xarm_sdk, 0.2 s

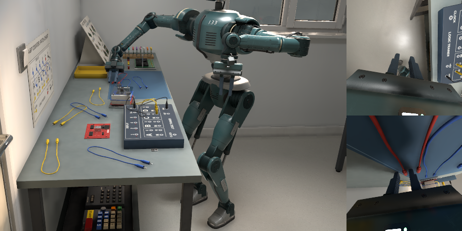R 406 -465 16, 48 53 -69, -74 68 1, 25. L 379 430 183, 12 10 -99, 58 -81 -1, 26. Base. Camera 1437 1415 628, -58 -73 -36, -79 61 4
right.set_servo_cartesian([405.9, -465.0, 15.7, 179.3, 46.1, -133.0])
right.set_gripper_position(192)
left.set_servo_cartesian([379.2, 430.5, 183.3, -179.2, -9.2, 35.5])
left.set_gripper_position(203)
base.move(0.0, 0.0, 0.0)

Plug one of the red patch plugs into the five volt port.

right.set_servo_cartesian([405.9, -465.1, 15.6, 179.3, 46.1, -133.0])
right.set_gripper_position(14)
